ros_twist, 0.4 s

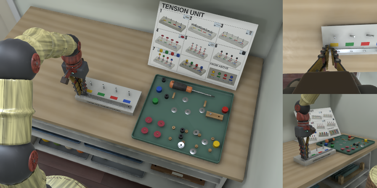R 489 292 54, -1 1 -100, 31 -95 -1, 8. Camera 35 -401 1153, 44 35 -83, 60 -80 -3

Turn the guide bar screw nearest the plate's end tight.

twist: {linear: {x: -0.003, y: -0.012, z: -0.001}, angular: {x: -0.01, y: 0.01, z: -2.07}}
gripper: {position: 0.006}
